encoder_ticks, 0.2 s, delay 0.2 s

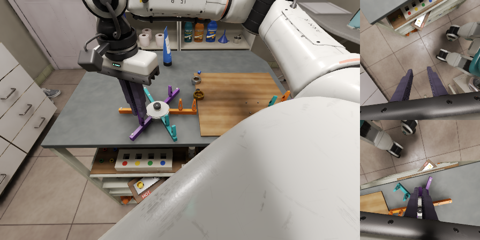R joints 99 42 -86 109 -80 98 131, 421 -169 132, -1 -1 -100, 90 44 -1, 10. L joints 102 47 -78 120 108 -104 14, 359 180 178, 0 0 -100, -88 -48 0, 40. Torso joints 366. Base. Head -42 50. Camera 127 -51 450, 47 -43 -77, -67 -74 0
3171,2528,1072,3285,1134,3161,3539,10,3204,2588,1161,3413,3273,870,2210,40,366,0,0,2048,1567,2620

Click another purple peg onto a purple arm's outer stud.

3129,2451,1042,3217,1082,3111,3648,0,3204,2589,1161,3414,3273,871,2210,40,366,0,0,2048,1569,2620
